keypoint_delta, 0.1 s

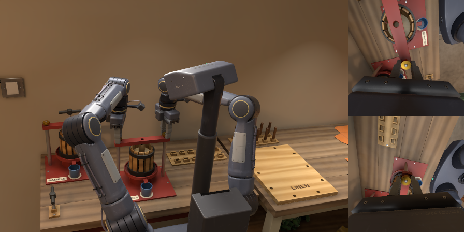R 20 764 1308, 0 100 0, 57 0 -82, 26. L -166 764 1249, 0 100 0, -2 0 -100, 26. Base. Camera 988, 3 46 89, 100 -7 0

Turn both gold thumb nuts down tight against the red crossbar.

R500500500516499478487499521 L501500500498499526500500474 B500500500
